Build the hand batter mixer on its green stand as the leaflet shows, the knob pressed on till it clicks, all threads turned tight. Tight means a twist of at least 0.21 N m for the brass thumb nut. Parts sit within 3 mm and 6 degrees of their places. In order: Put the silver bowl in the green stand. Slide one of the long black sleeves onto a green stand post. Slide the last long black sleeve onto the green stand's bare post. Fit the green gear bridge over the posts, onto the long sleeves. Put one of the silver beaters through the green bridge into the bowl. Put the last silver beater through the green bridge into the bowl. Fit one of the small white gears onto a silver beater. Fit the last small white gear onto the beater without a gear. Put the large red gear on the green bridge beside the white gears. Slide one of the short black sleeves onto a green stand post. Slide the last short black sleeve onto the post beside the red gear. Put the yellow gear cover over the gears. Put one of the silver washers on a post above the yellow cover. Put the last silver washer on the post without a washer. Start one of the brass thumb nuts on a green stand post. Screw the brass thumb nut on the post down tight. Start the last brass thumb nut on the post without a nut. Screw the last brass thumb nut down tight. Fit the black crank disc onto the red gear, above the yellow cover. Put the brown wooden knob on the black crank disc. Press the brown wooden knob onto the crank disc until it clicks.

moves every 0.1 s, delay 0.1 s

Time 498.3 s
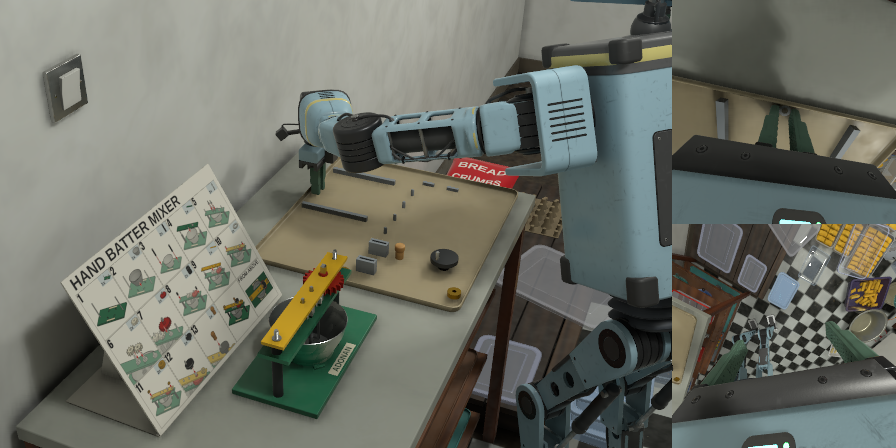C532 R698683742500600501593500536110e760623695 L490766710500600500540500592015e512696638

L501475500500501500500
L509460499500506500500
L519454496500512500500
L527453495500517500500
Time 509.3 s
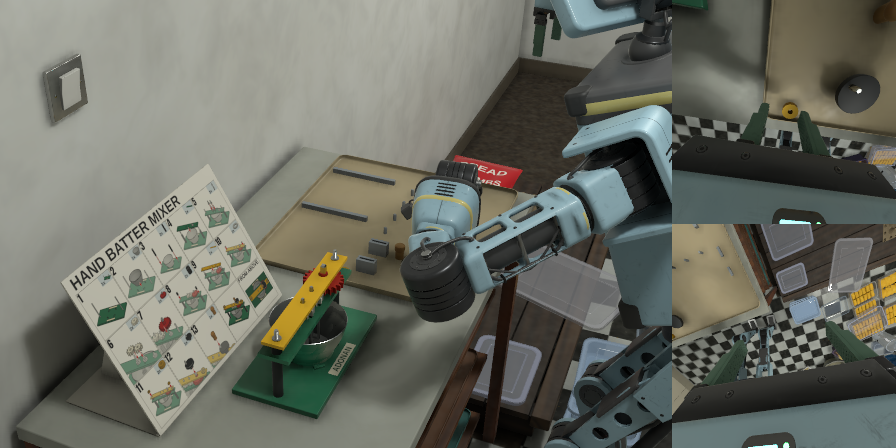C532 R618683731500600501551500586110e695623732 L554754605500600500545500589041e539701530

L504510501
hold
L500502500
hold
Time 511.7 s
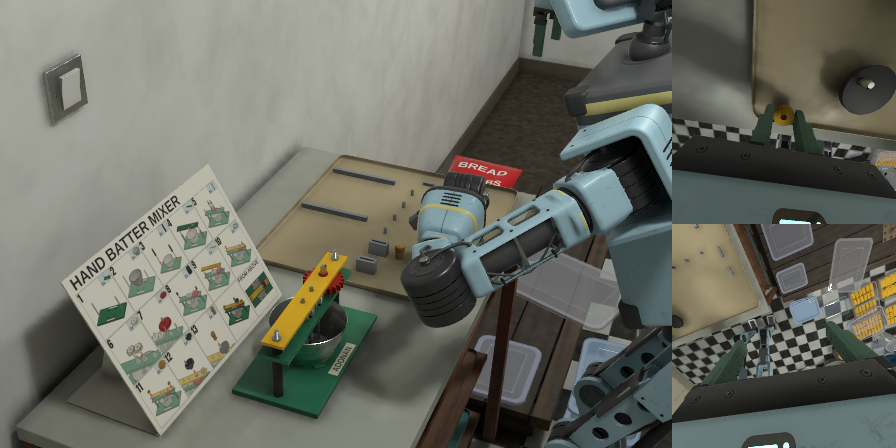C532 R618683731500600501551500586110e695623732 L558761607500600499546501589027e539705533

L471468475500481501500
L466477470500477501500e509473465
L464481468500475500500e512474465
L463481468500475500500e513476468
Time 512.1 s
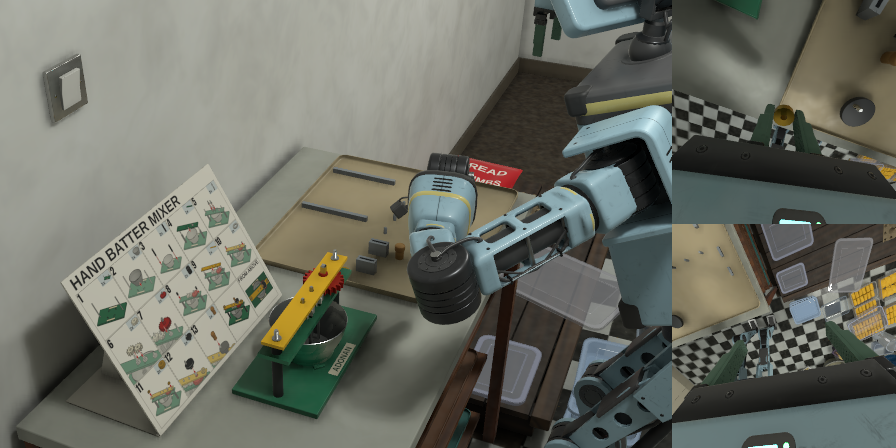C532 R618683731500600501551500586110e695623732 L547746597499600499521502598027e541694521

L463482467500476501500
L463481468500476501500
L464481467500475501500
L464482468500475501500
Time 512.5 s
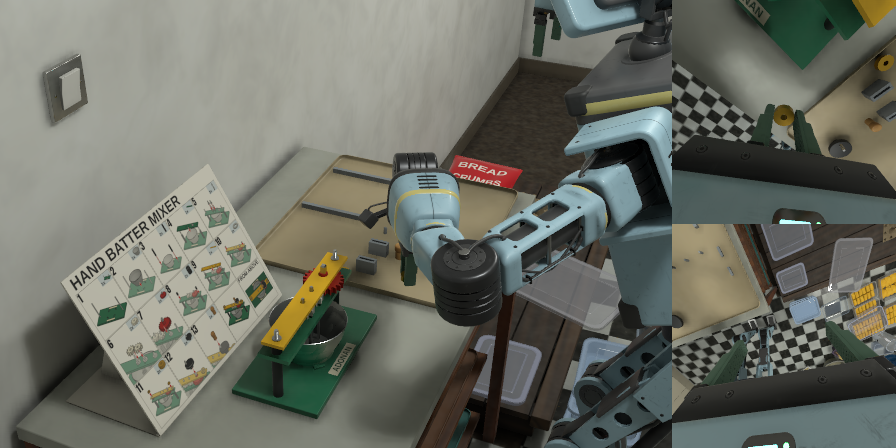C532 R618683731500600501551500586110e695623732 L531738583499600499484501599027e547685508

L463482468500476501500
L463481468500476500500
L463481468500475500500
L464482467500475501500
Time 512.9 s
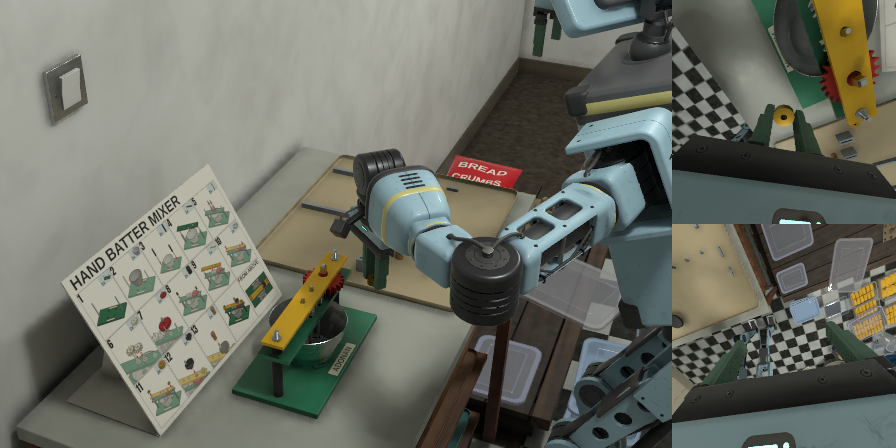C532 R618683731500600501551500586110e695623732 L517731571499600498453501588027e551680502

L464482467500476501500
L463481468500476501500
L463481468499475501500
L464482468499475501500
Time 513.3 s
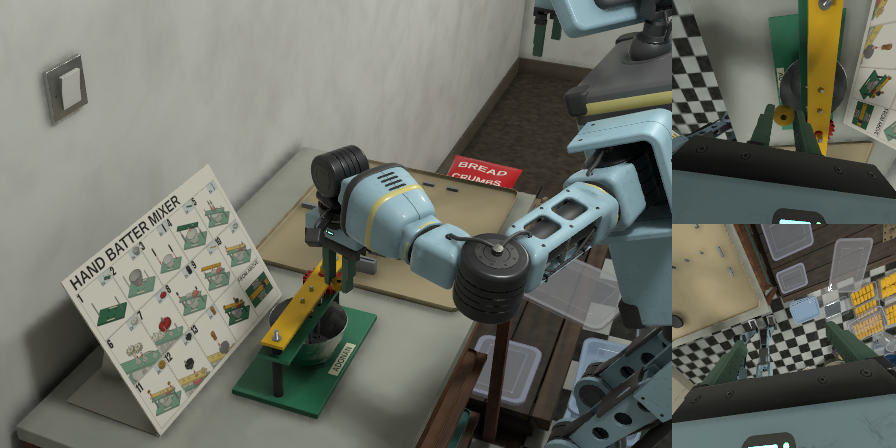C532 R618683731500600501551500586110e695623732 L501723557499600499424500566027e552678501

L464481468500476501500
L464482469500476501500e489497512
L467487472500479501500e487497514
L473495477499483500500e488498514
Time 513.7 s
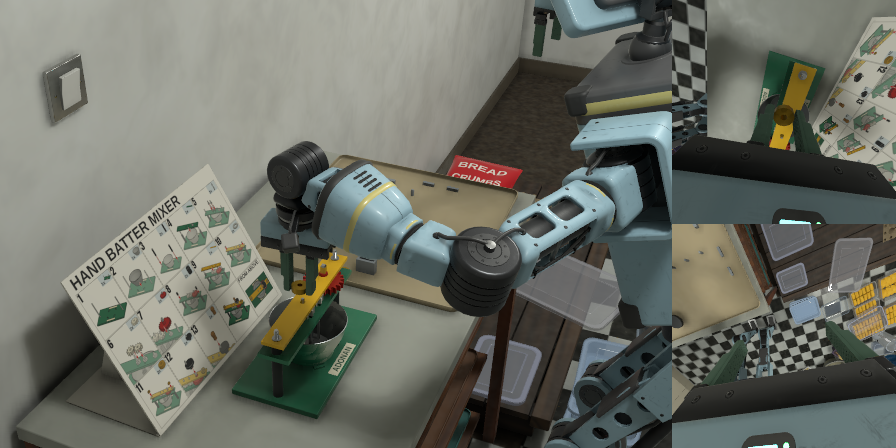C532 R618683731500600501551500586110e695623732 L483714541499600499404500529027e548677505

L484507487499490500500
L494514496499496501500
L499513499
L500508499
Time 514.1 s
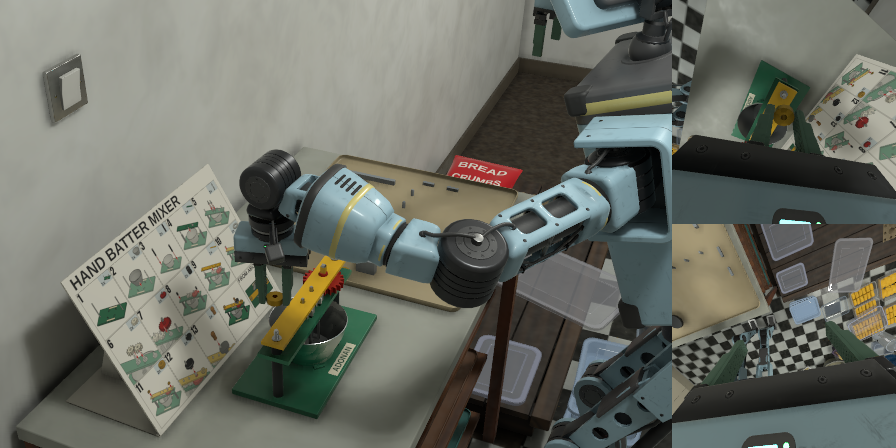C532 R618683731500600501551500586110e695623732 L475715535499600498401500512027e546677508

L500504500
hold
hold
hold
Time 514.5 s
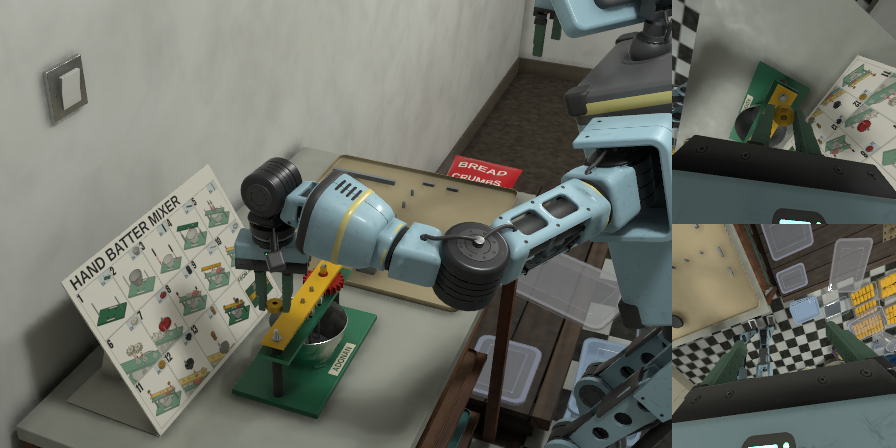C532 R618683731500600501551500586110e695623732 L475717535499600498401499512027e546678508

hold
L500510500501500499500
L501520500502500498500
L501522500502500499500
L500517499
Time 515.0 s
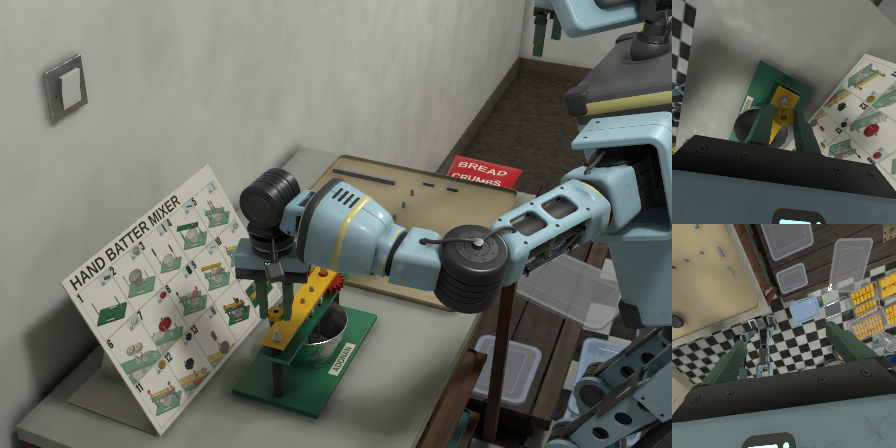C532 R618683731500600501551500586110e695623732 L475723535501600499401501513027e546679508

L500510500501500500500
hold
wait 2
L499500500
L499501500
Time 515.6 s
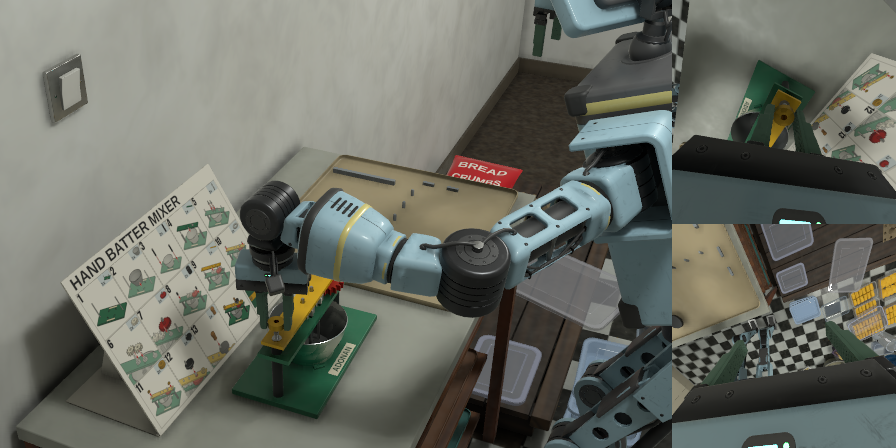C532 R618683731500600501551500586110e695623732 L476727535501600501401501513027e547680507

L499502500
L500504500
L500504500
L500500500
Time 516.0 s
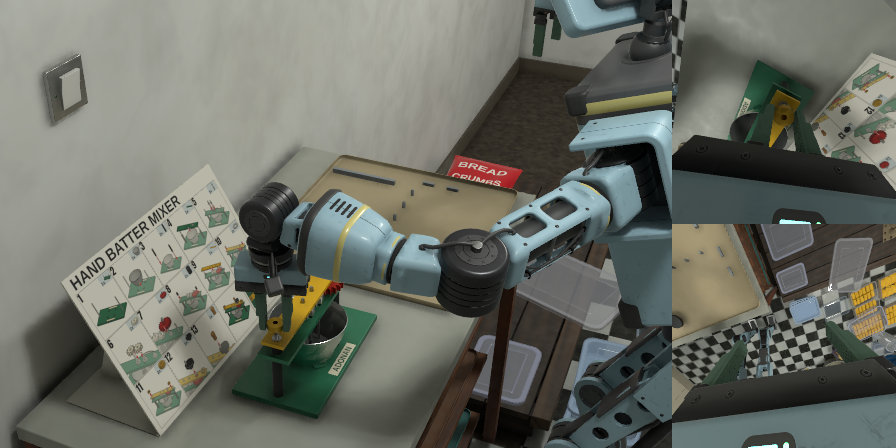C532 R618683731500600501551500586110e695623732 L475727535501600501401501512027e547680507

hold
hold
hold
hold
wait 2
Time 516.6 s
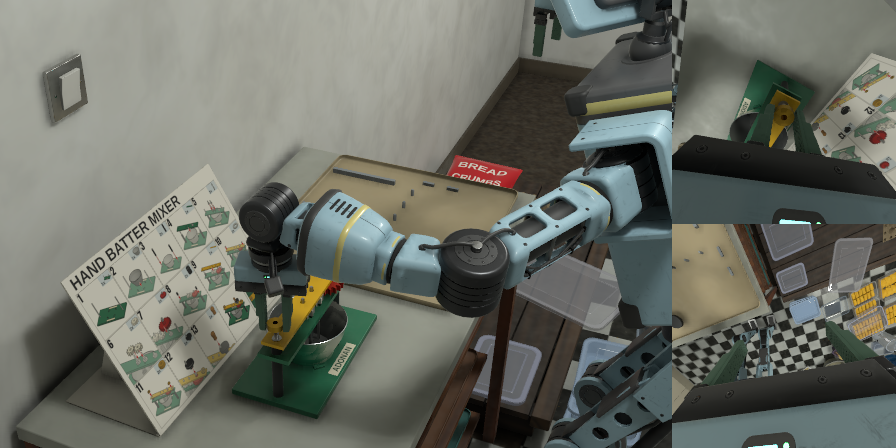C532 R618683731500600501551500586110e695623732 L475727535501600501401501513027e547680507

L501500501
hold
L500501501
L499501500
L498502499
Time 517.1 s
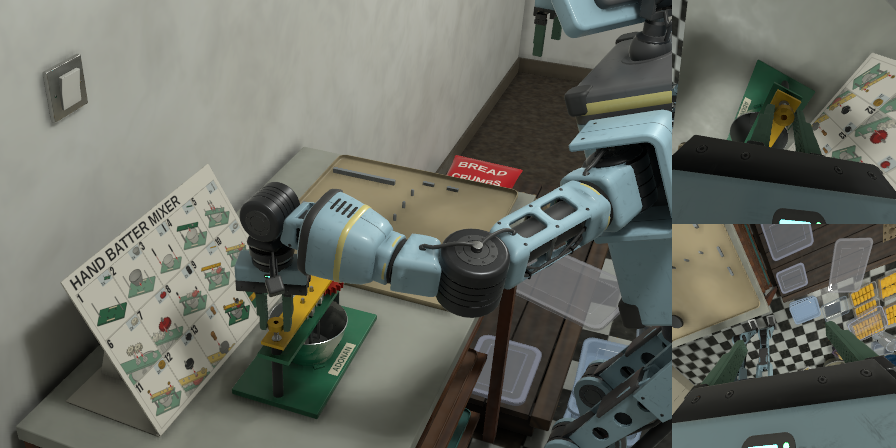C532 R618683731500600501551500586110e695623732 L475727535501600500401501512027e547680507

hold
L499501498
L500501498
L501501498
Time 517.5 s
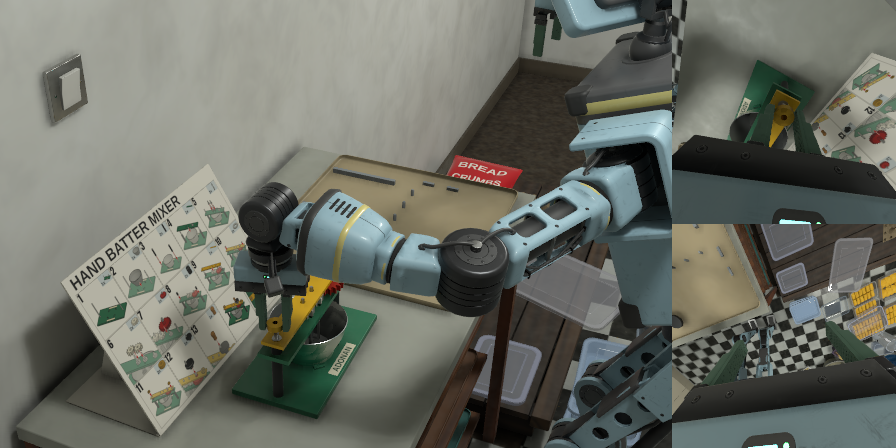C532 R618683731500600501551500586110e695623732 L475727535501600501401501512027e546680508

L502501499
L502501500
L501499502
L500500502
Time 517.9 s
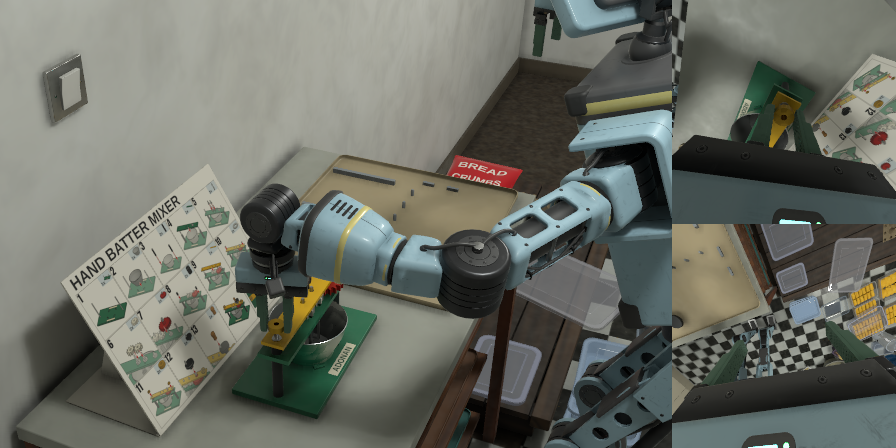C532 R618683731500600501551500586110e695623732 L476728535501600500401501512027e547680507

L500500503
L499501502
L499501501
hold
